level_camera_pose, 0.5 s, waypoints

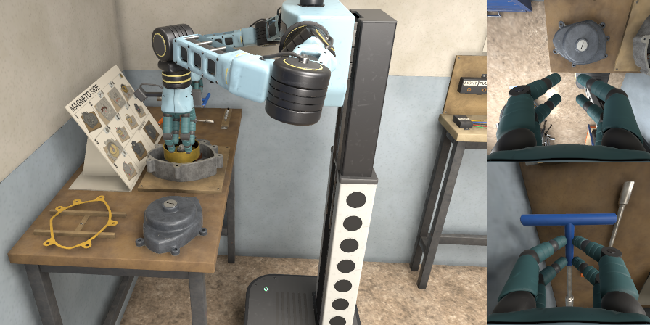R -201 608 1703, 1 100 3, -13 3 -99, 6, tips 19 -10 131, 19 12 131, -19 12 131, -19 -10 131. L -137 412 858, 0 100 0, 6 0 100, 23, tips 18 20 131, 19 -19 131, -19 -20 131, -19 20 131. Base. Camera 1520, 0 47 88, 100 0 0
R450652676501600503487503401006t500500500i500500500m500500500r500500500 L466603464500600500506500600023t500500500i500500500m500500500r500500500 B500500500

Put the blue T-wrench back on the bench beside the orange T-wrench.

R450665676501600503487504401000t500514493i500477488m500478489r500520489 Lt500499500r500501500
